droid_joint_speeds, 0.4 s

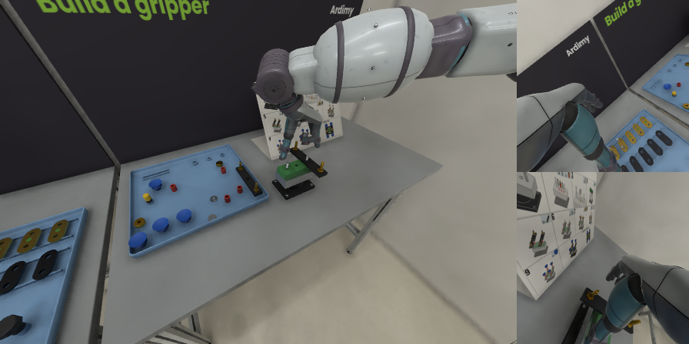R joints 148 47 -115 115 84 -110 137, 657 -278 121, -11 -2 -99, 23 -97 0, 85, tips 22 -13 152, 22 130 153, 9 54 93. L joints 44 82 37 115 88 -104 21, 505 547 357, 0 0 -100, -100 0 0, 119, tips 21 14 152, 30 -130 154, 6 -130 154. Torso joints 363. Base. Head -15 42. Camera 238 -22 440, 72 -19 -67, -26 -97 0

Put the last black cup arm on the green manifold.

[0.08, -0.01, 0.03, -0.01, 0.04, -0.03, -0.12, 0.41, 0.000, 0.031, 0.003, 0.000, -0.020, 0.005, 0.000, 0.000, 0.000, 0.00, -0.02, 0.00, 0.01, -0.01, -0.01, 0.00, 0.00, 0.000, 0.000, 0.000, 0.000, 0.000, 0.000, 0.000, 0.000, 0.000, 0.006, 0.000, 0.000, 0.000, 0.00, 0.00]
